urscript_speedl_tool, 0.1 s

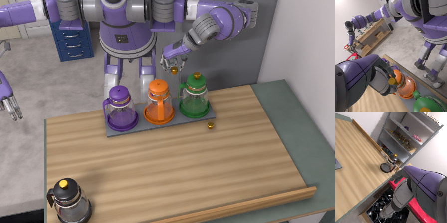R -523 872 814, -1 100 0, 54 0 -84, 87, tips 15 -4 125, 24 97 126, 6 98 125, -10 40 66. L 22 863 998, 1 100 1, 99 -1 -10, 19, tips 15 -29 124, 24 -62 125, 7 -63 125, -11 -43 56. Base. Camera 1125, 0 74 67, 100 0 0

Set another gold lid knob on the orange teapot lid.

speedl(in_tool([0.000, 0.000, 0.000, 0.00, 0.00, 0.00]), a=5) # right
rq_move(25) # right
set_thumb([0.000, 0.000, 0.000]) # right
set_index([0.000, 0.000, 0.000]) # right
set_middle([0.000, 0.000, 0.000]) # right
set_ring([0.000, 0.000, 0.000]) # right
speedl(in_tool([-0.022, -0.167, 0.053, 0.00, -0.02, -0.40]), a=5) # left
rq_move(245) # left
set_thumb([0.000, 0.000, 0.000]) # left
set_index([0.000, 0.000, 0.000]) # left
set_middle([0.000, 0.000, 0.000]) # left
set_ring([0.000, 0.000, 0.000]) # left
set_base([0.000, 0.000, 0.00])
